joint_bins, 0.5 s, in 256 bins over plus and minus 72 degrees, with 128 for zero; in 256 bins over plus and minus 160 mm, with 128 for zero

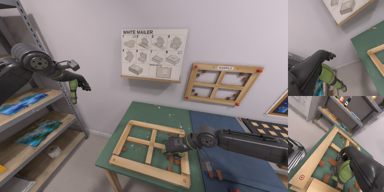R joints 82 59 -103 122 90 -39 -21, 363 -123 58, 0 3 -100, 20 98 3, 9, tips 18 30 107, 19 63 108, 6 45 63, -10 42 56, -22 42 51. L joints 94 64 -61 102 76 -91 35, 502 330 337, 1 0 -100, -100 0 -1, 96, tips 15 12 123, 21 -106 124, 4 -106 125, -13 -107 122, -28 -104 102. Torso joints 400. Base. Camera 111 4 590, 84 4 -54, 5 -100 0

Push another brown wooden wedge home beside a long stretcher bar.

128 88 131 113 106 126 169 0 128 128 128 128 128 128 128 128 128 128 128 128 128 128 128 128 128 128 128 128 128 128 255 128 128 128 128 128 128 128 128 128 128 128 128 128 128 128 127 128 128 128
